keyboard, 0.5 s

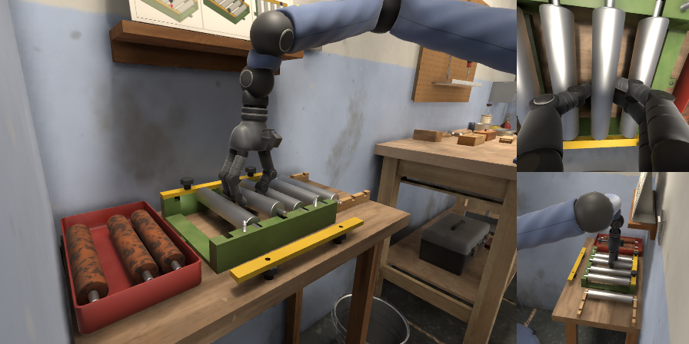R -19 231 606, -6 100 -7, -78 -9 -62, 33, tips 0 -28 176, 15 27 177, -15 27 177. Base. Camera 298, 1 27 96, 100 -2 0

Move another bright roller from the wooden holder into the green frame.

> f7 s1 i2 j2 z2 thumb 0 -28 11 index 0 24 8 middle 0 23 7
